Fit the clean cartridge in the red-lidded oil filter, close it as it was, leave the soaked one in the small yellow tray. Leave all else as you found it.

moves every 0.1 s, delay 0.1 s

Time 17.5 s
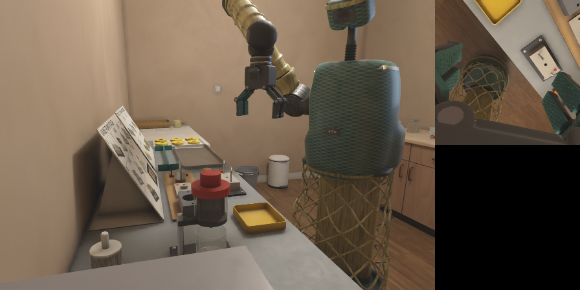C512 R533521457500600500424500565112e521412565

hold
B505500500
R500500500 B518500500
B533500500
B544500501
B548500501
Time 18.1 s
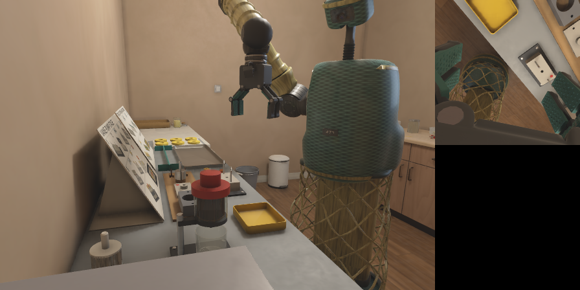C512 R527520449500600500424500565112e516412559

B546500500
B537500500
B522500500
hold
hold
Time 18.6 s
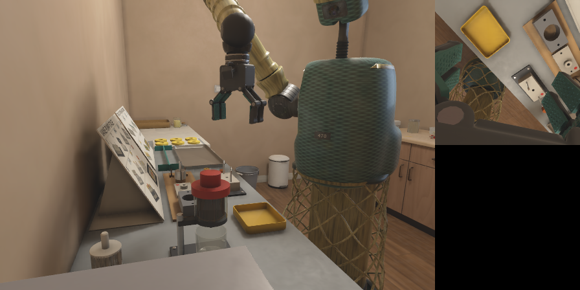C512 R514521435500600500424500565112e503412544

hold
hold
hold
hold
hold
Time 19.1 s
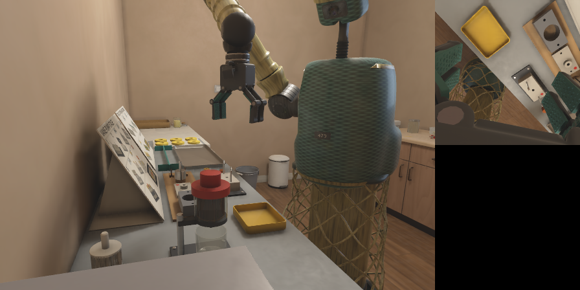C512 R515521435500600500424500565112e502412543

hold
hold
hold
R499500496500512500500
R497500489500526500500
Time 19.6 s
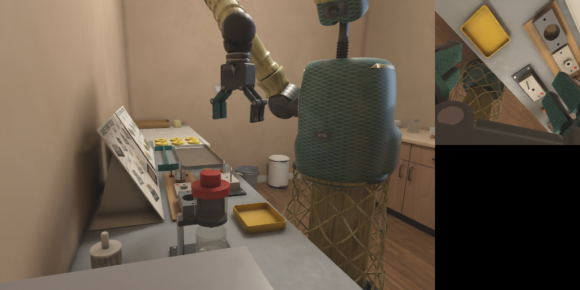C512 R515521435500600500425500566112e502412543

R494501479500540500500e528487475
R491503471500551500500e534488464
R487503464500556500500e539491455
R485504458500557501500e540496450
R484504456500557501500e538502447
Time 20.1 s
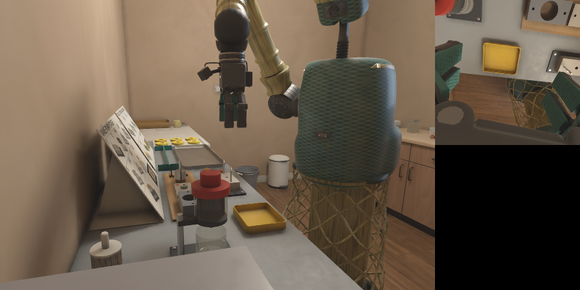C512 R510522420500600500503500600112e518406528

R484505456500556501500e537506447
R484506457500556501500e536511448
R484506458500557501500e534516448
R485507459499557501500e532519450
R486508461499554501500e529522454
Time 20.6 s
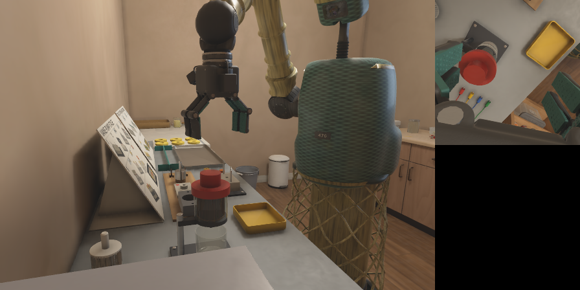C512 R501524397500600501590499545112e537411499

R489508470499544501500e522521463
R492508480500532501500e514516474
R496507491500517501500e507509486
R499505498e502503496
R500502501499500500500e501500500
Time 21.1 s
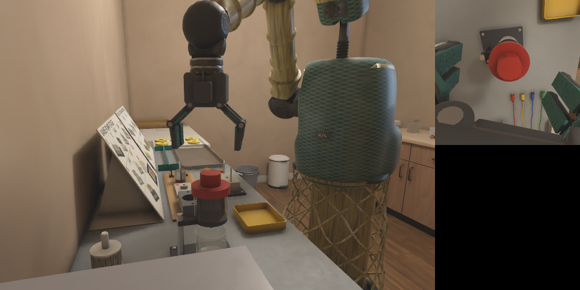C512 R497528385500600501599500485112e547420481

Re500499501
R500500500
hold
R501500499500500500460
R502502496500500500460
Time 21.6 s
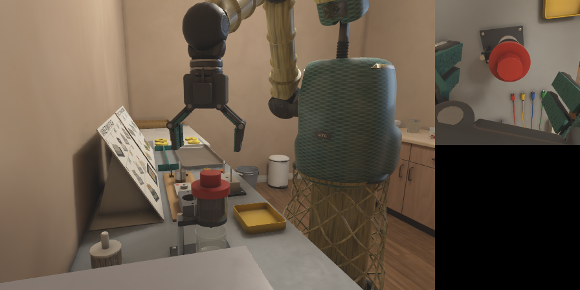C512 R497529385500600500599500485112e547420481

R504506493500500500460
R504513492500500500463
R503518493
R502522496
R501523499
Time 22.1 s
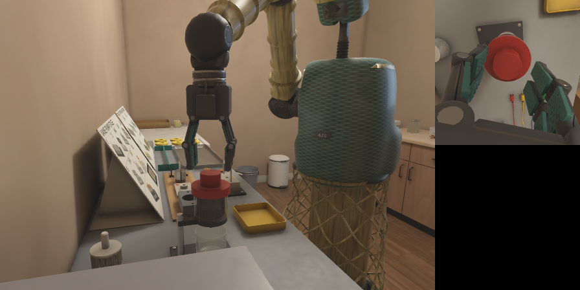C512 R498534381500600500599500485061e547424477

R500518500
R500509500
R501503500
R501501501
hold
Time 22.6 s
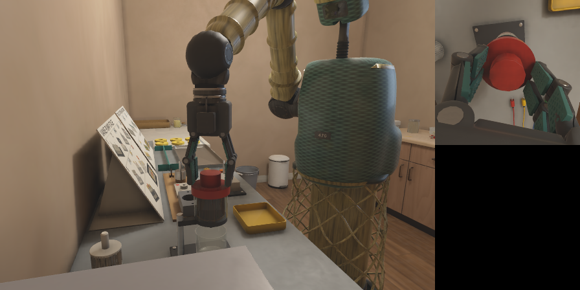C512 R498542381500600500599500485061e547426475

R500500500
R500499500500500500460
R500500500500500500460
R500500500500500500460
R500500500500500500460
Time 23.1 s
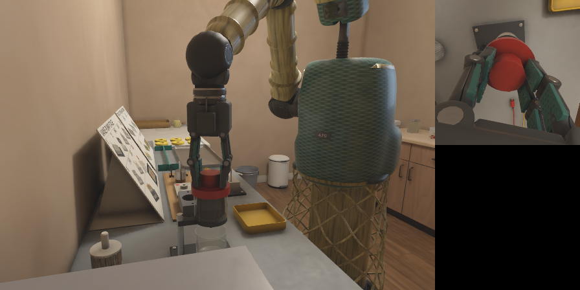C512 R498542381500600500599500485041e546426475

R501500500500496500490
R501500500500477500490e484499507
R501500500500456500490
R500500500500446500500e465500515
R500500500500444500500
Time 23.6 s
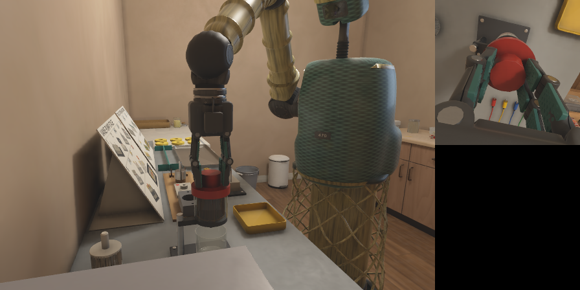C512 R498542381500600500596500528040e541426477

R500500499500444499500
R500500499500444499500e463507516
R500500499500445499500
R499500499500445499500e462512515
R499500498500445498500
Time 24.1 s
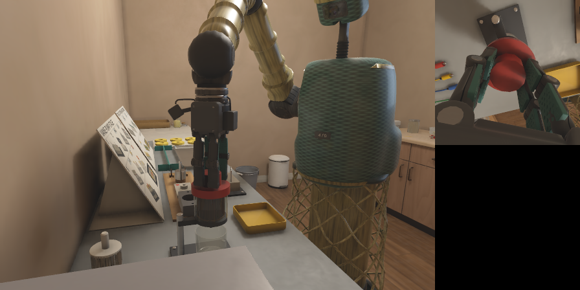C512 R498542382499600500534500594040e523428485

R499500498500445498500
R499500498500445499500e468516510
R499500497500445499500
R499500497501445499500e470520508
R499500497500444500500
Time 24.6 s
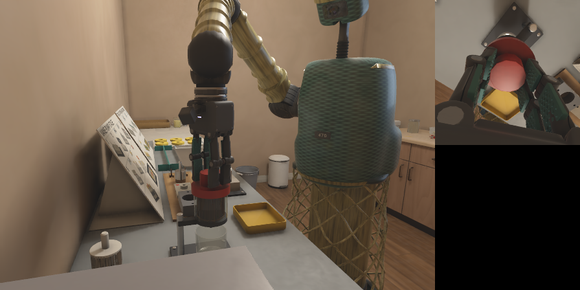C512 R499541382500600500436500577040e506436492

R499500497500444500500e475520507
R499500497500445500500
R499500496500445500500e479521505
R499500496500445500500e479522505
R500500496500445499500e481521504
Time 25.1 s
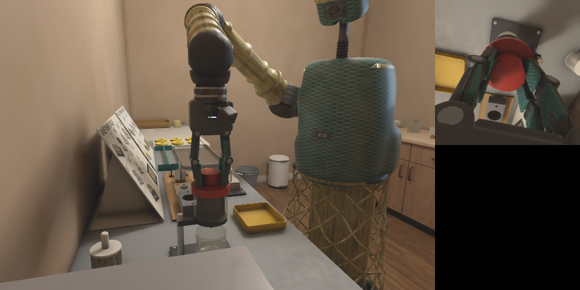C512 R498541382499600500401499483040e492446496

R500500496500445499500e483520503
R500500497500445499500e484520503
R500500497500445499500
R500500497500446499500e487520502
R500500497500447499500
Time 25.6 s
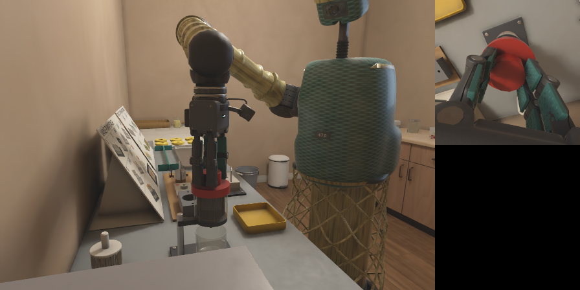C512 R498541382499600500474500403040e484455498

R500500497501447499500e489519500
R500500497501447500500
R500500498501447500500e492517499
R500500498501448500500
R500500498501448500500e494515498
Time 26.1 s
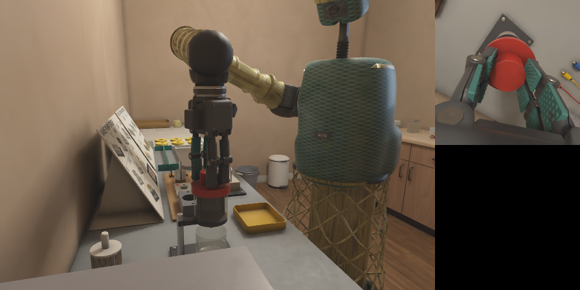C512 R498541382500600499567499426040e478465500

R500500498501447500500e494515498
R500500498501456501500
R499500498501470501517e498508498
R499500499501483501500
hold
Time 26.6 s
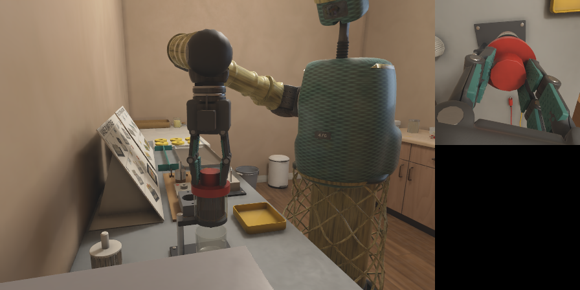C512 R498541381500600500600500493050e475471500

R501500500
R501499500500500500500
hold
hold
hold
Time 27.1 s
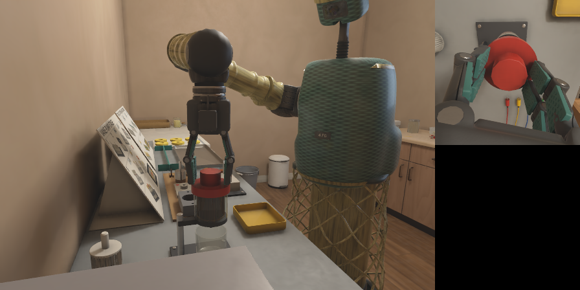C512 R498541381500600500600500496057e475472499

R500500500500504500500
R500500500500522500500
R500500500500540500500e504491500
R501499500500550500500
R501499500500553500500e507486499
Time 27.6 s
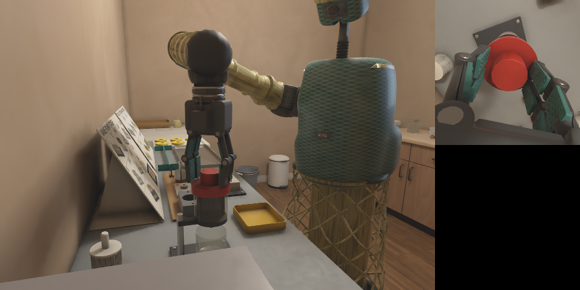C512 R498541381500600500590500456057e476469499

R501499500500553501500
R501499500499553501500e508485499
R501499500499554500500
R500500500500554500500e509486499
R500500500500553500500
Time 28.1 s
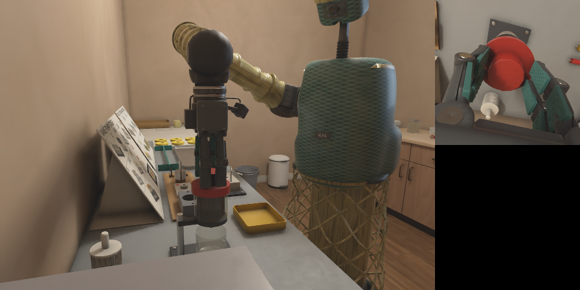C512 R498541381500600500510500401057e480461499

R501500499500553500500
R501498500500554500500e512483498
R501498500500554500500
R500500501500553500500
R500500500500553500500e516482497
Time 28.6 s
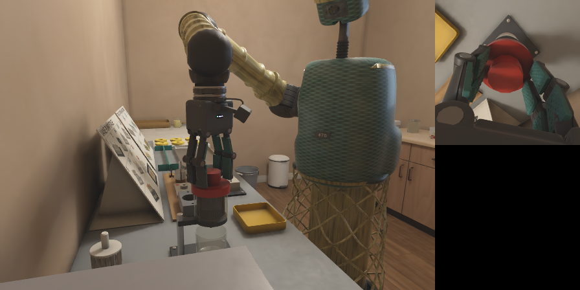C512 R498541381500600500421500439057e487452497

R501499500500554500500
R500499500500554501500e518483495
R500499500500553501500
R501500500500553500500
R501499500500553500500e522483493
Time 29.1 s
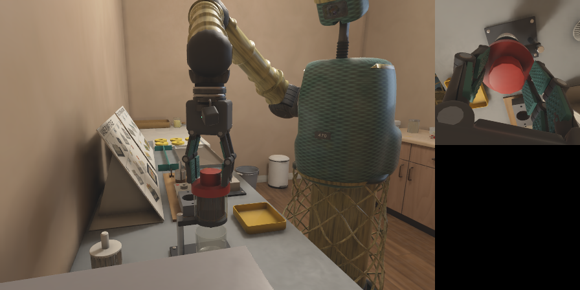C512 R498541381500600500406500534057e497442494

R501500500500553500500
R500500500500554500500
R500500500500554500500e527485491
R501499500500553501500
R501499500500553501500e529487490
